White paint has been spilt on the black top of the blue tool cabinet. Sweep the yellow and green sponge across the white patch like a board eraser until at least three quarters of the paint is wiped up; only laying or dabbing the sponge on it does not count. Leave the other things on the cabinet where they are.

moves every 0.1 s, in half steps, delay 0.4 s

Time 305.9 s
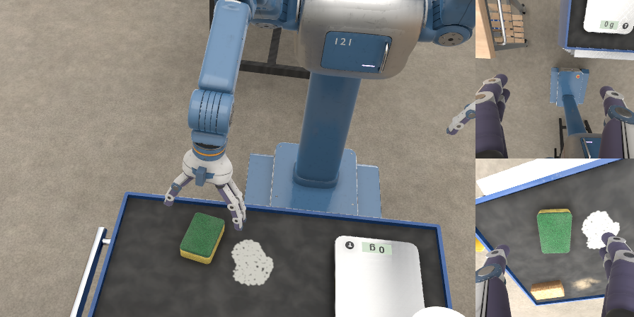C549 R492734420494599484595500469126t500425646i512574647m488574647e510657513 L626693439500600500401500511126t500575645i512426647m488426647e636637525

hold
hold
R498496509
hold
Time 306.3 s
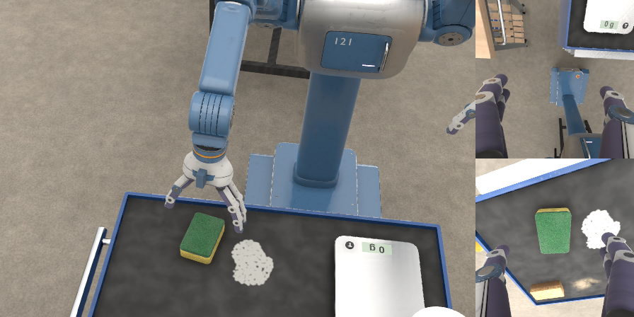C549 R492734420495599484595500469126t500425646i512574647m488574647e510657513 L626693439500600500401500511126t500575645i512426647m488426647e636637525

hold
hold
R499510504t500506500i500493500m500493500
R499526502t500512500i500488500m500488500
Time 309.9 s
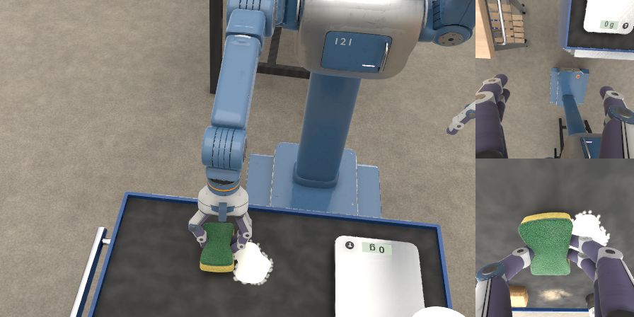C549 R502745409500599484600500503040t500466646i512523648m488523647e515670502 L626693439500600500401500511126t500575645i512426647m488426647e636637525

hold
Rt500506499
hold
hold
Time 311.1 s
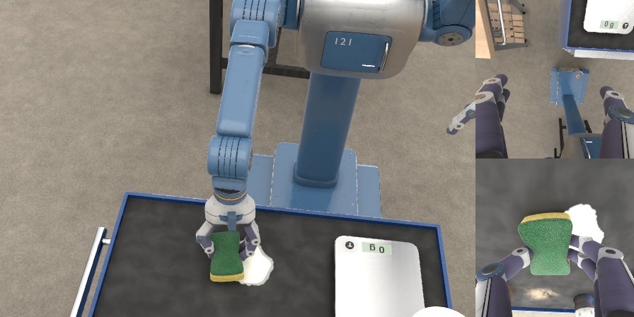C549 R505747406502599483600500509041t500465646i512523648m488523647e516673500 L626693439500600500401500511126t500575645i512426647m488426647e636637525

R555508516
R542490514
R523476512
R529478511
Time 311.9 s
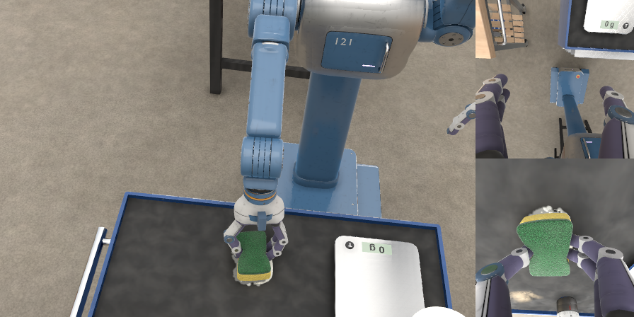C549 R519747408502599483600500509042t500464646i512523648m488522647e525669501 L626693439500600500401500511126t500575645i512426647m488426647e636637525

R525516506
R534510505
R540506500
R506508495m500497500
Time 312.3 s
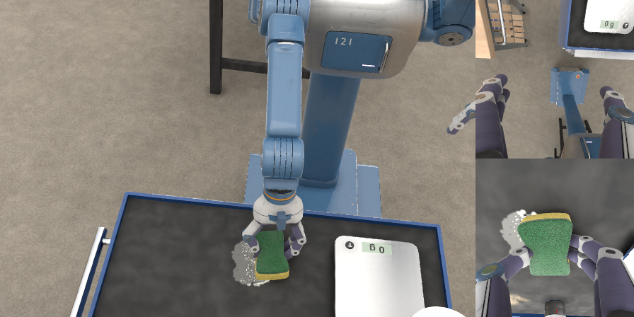C549 R528750409501599483600500509042t500464646i512523648m488522647e530668502 L626693439500600500401500511126t500575645i512426647m488426647e636637525

R462510494
R434512498501500498500
R424512506503500500500
R427514511
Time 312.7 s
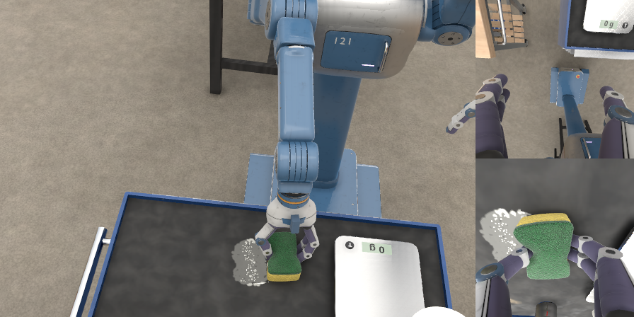C549 R533751408501599483600500509041t500464646i512523647m488522647e533671500 L626693439500600500401500511126t500575645i512426647m488426647e636637525

R439514512504500501500
R485514516
R535512521503500500500
R565510520
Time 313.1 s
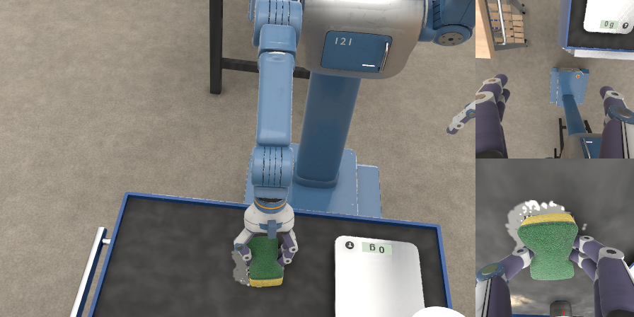C549 R519751405502599483600499509041t500466646i512524647m488524648e524674499 L626693439500600500401500511126t500575645i512426647m488426647e636637525

R572508521502500501500
R571504528500500500500
R559504538
R512504541
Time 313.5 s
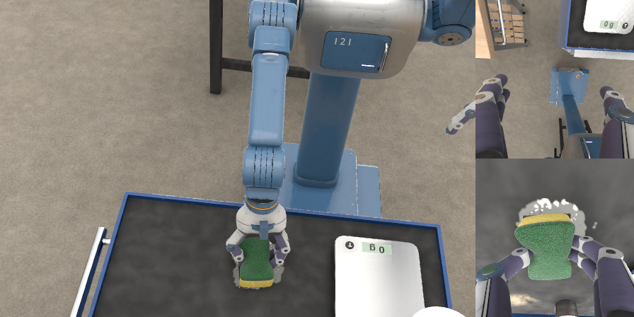C549 R522751405502599483600499509041t500465646i512523647m488523648e526673499 L626693439500600500401500511126t500575645i512426647m488426647e636637525

R461502533
R433502520
R425502507
R426504500
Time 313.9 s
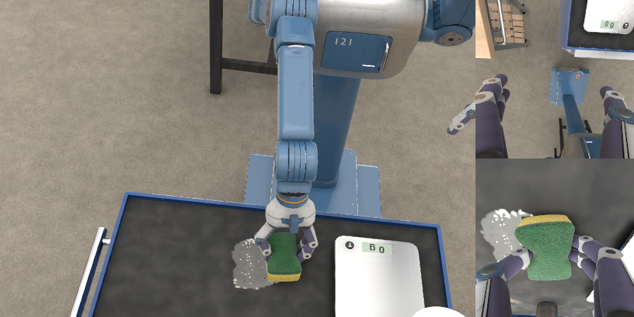C549 R532751410501598483600500509041t500465646i512523647m488523648e533667502 L626693439500600500401500511126t500575645i512426647m488426647e636637525

R426504500
R427502501
R429498502
R439484505
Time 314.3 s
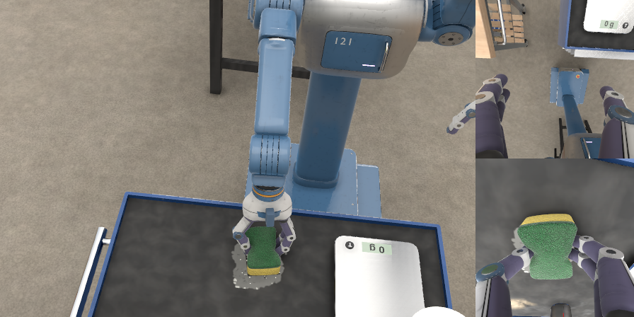C549 R518751411503598483600499509041t500465646i512524648m488524648e524666503 L626693439500600500401500511126t500575645i512426647m488426647e636637525

R458468509
R480472507
hold
R502498511
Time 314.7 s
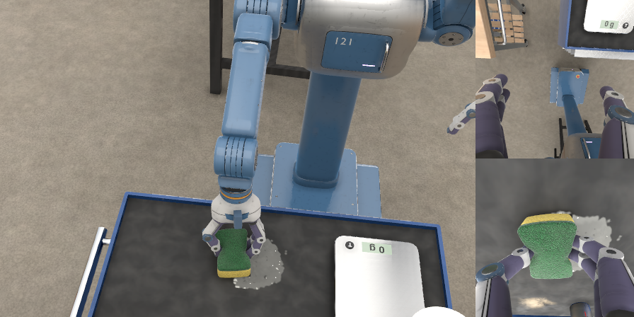C549 R504750410503599483600499509042t500465646i512524648m488524648e515669502 L626693439500600500401500511126t500575645i512426647m488426647e636637525

R500502510502500501500
R500502510
hold
hold
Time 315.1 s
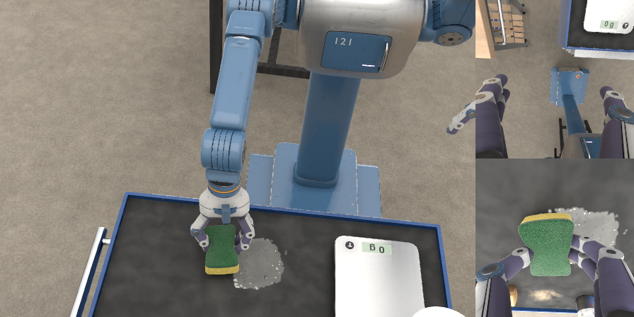C549 R502746410502598483600499509042t500465646i512524648m488524648e514668503 L626693439500600500401500511126t500575645i512426647m488426647e636637525

hold
hold
R502500511
hold
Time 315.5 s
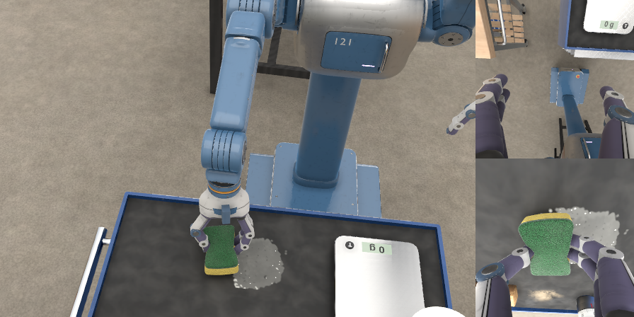C549 R502746410502599483600500509042t500465646i512524648m488524648e514669503 L626693439500600500401500511126t500575645i512426647m488426647e636637525

hold
hold
R495496516500506500500
R486492522500514500500
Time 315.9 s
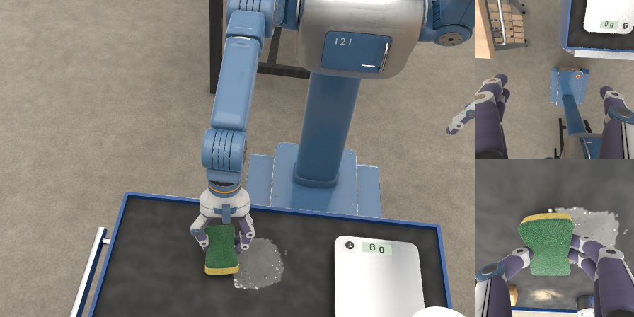C549 R502745410502599483600500509042t500465646i512524648m488524648e514669503 L626693439500600500401500511126t500575645i512426647m488426647e636637525

R479492529500522500500
R473496533500528500500
R472502531499532502500
R470508530499536502500
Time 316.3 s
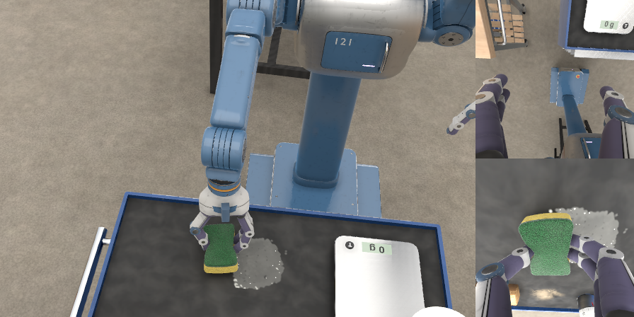C549 R500744411501599483600500504042t500465646i512524648m488524648e513667504 L626693439500600500401500511126t500575645i512426647m488426647e636637525

R477514525500532500500
R483516520500526500500
R491518516502516501500
R496514509502508501500
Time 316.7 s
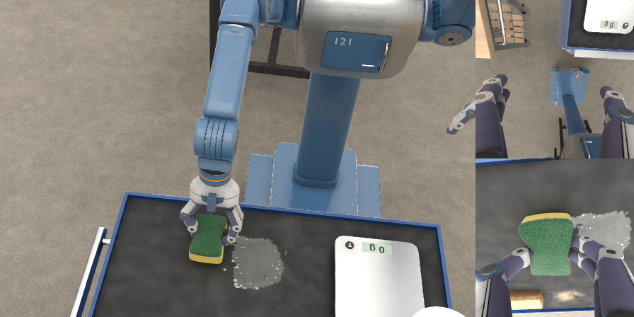C549 R494745416497598483598500481042t500465646i512524648m488524648e510663508 L626693439500600500401500511126t500575645i512426647m488426647e636637525

R500508507500504500500
hold
hold
hold
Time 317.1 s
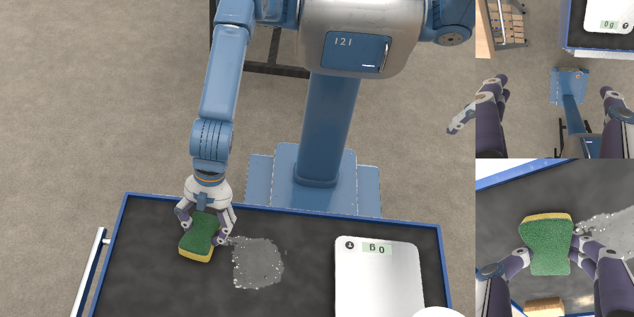C549 R492749418495599484595500468042t500465646i512524648m488524648e509663508 L626693439500600500401500511126t500575645i512426647m488426647e636637525

hold
hold
R499500504
hold
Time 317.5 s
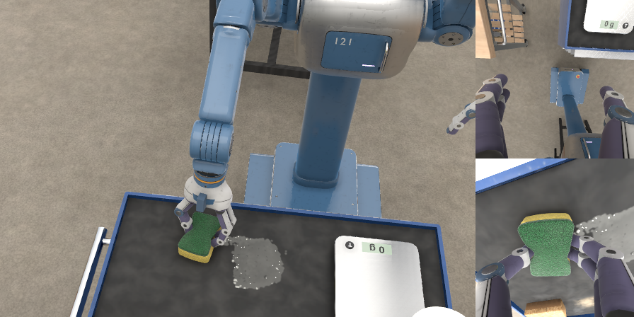C549 R492749418495599484595500468042t500465646i512524648m488524648e509663508 L626693439500600500401500511126t500575645i512426647m488426647e636637525

hold
hold
hold
hold
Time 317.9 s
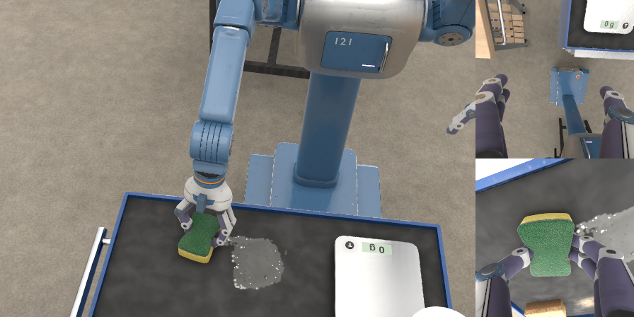C549 R492750418495599484595500468042t500465646i512524648m488524648e509663508 L626693439500600500401500511126t500575645i512426647m488426647e636637525

hold
R499496504
Rt500501500i500501500m500501500
R500494507t500488501i500518501m500518501
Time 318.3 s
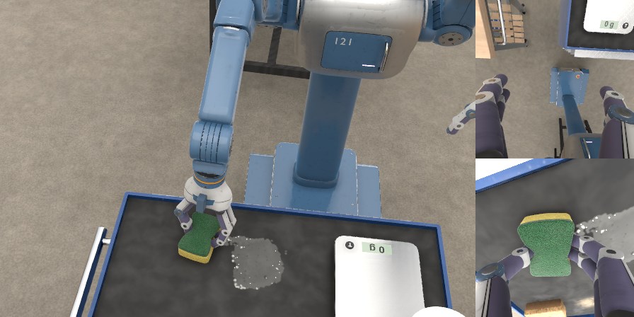C549 R492750418495599484595500468042t500465646i512524648m488524648e509663508 L626693439500600500401500511126t500575645i512426647m488426647e636637525

R500488507t500477500i500532500m500532500
R500480507t500477499i500531498m500532498
R501470508
R503452510t500493499m500510498
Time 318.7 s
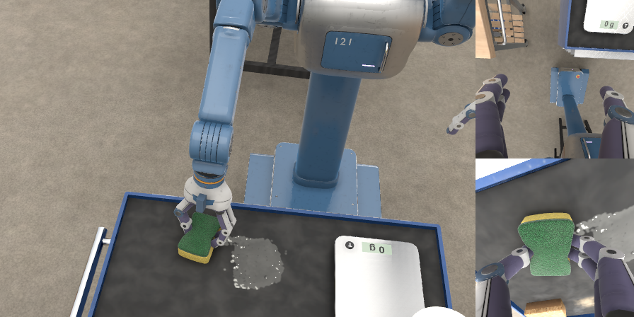C549 R492749418495599484595500468052t500461647i512530648m488529648e509663508 L626693439500600500401500511126t500575645i512426647m488426647e636637525

R502436511
R502424511
R502424514
R502434511
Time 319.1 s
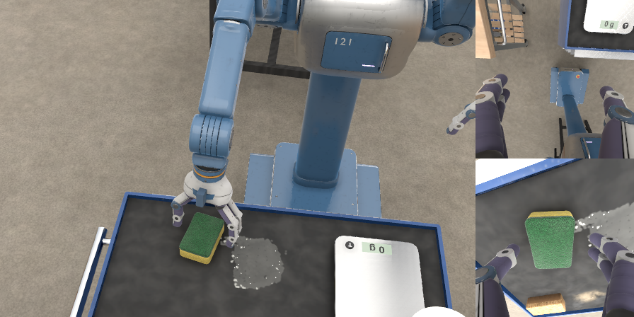C549 R492743419495599484595500468104t500439646i512559647m488559647e510660510 L626693439500600500401500511126t500575645i512426647m488426647e636637525

R502454511
R501476508
R501492506
hold
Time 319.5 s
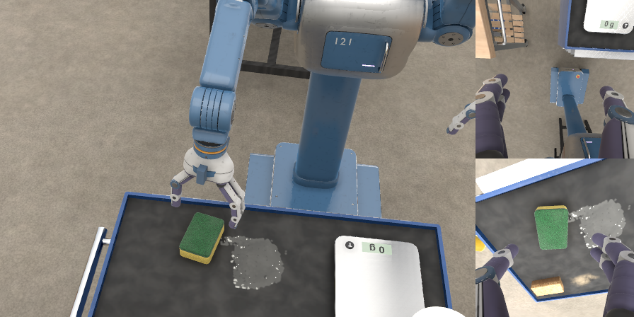C549 R492728420495598484595500468105t500438646i512560647m488560647e511656513 L626693439500600500401500511126t500575645i512426647m488426647e636637525

hold
hold
hold
hold
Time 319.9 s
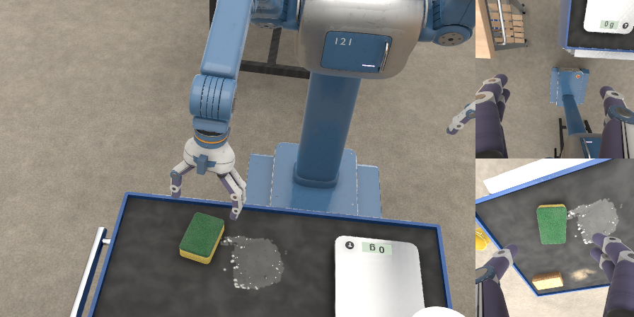C549 R492725420495599484595500468105t500438646i512560647m488560647e511655514 L626693439500600500401500511126t500575645i512426647m488426647e636637525

hold
hold
hold
hold
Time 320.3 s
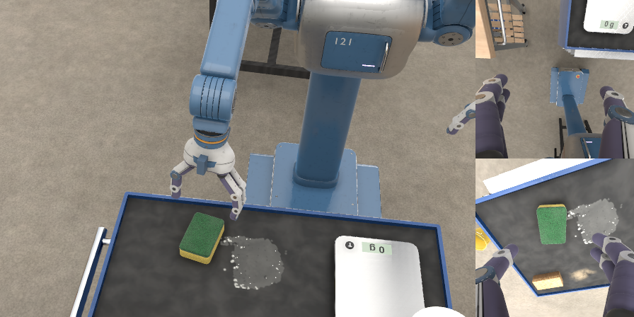C549 R492725420495599484595500468105t500438646i512560647m488560647e511655514 L626693439500600500401500511126t500575645i512426647m488426647e636637525

hold
hold
hold
hold
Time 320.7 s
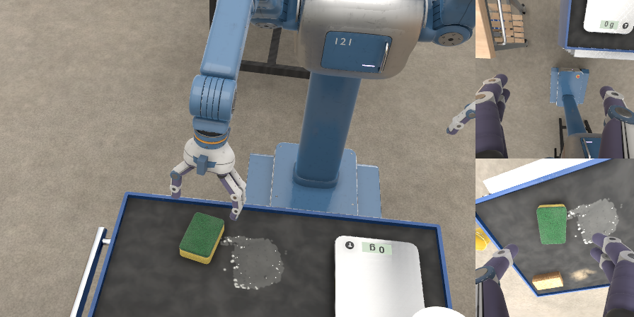C549 R492725420495599484595500468105t500438646i512560647m488560647e511655514 L626693439500600500401500511126t500575645i512426647m488426647e636637525

hold
hold
hold
hold
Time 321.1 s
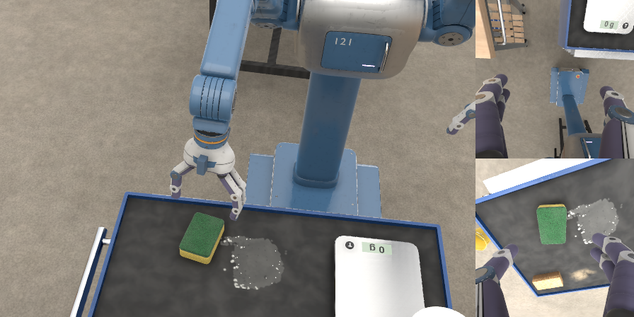C549 R492725420495599484595500468105t500438646i512560647m488560647e511655514 L626693439500600500401500511126t500575645i512426647m488426647e636637525

done
